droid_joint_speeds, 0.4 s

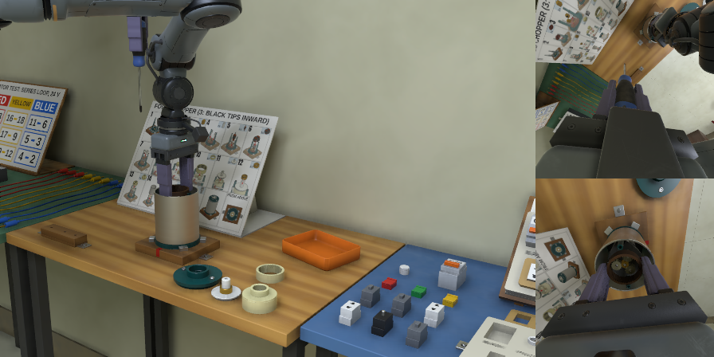R joints 93 13 -113 98 -67 -1 63, 434 -38 142, 1 0 -100, -93 -37 -1, 55. L joints 137 26 -115 112 -71 37 134, 425 116 433, 0 0 -100, -63 -77 0, 30. Torso joints 493. Base. Camera -109 -1184 514, 54 80 -27, 83 -56 1

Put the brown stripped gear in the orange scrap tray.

[0.21, 0.11, -0.01, -0.03, -0.07, 0.20, -0.48, 0.52, -0.03, 0.00, -0.01, 0.02, 0.02, -0.04, 0.02, 0.99, 0.017, 0.000, 0.000, 0.000]
